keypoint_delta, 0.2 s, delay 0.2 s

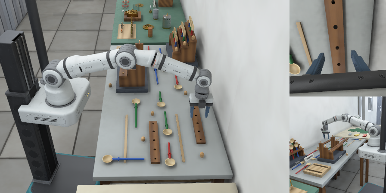R 278 1048 1234, 0 100 0, 100 0 1, 64. Base. Camera 1969, 0 60 80, 100 0 0

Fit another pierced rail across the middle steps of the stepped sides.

R499537500 B500500500
